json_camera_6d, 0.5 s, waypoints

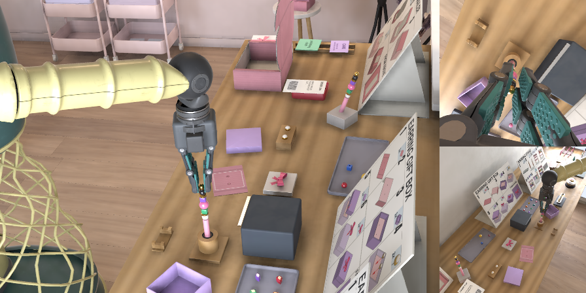R -38 65 1314, 8 84 53, 100 -7 -3, 11. Camera 945, -8 -84 -54
{"arm": {"position": [-0.038, 0.065, 1.314], "rotation": [-0.014, -0.535, 0.845, 0.997, -0.074, -0.031], "gripper": 0.011}}

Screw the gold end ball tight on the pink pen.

{"arm": {"position": [-0.038, 0.065, 1.314], "rotation": [-0.015, -0.536, 0.844, 0.997, -0.074, -0.030], "gripper": 0.026}}
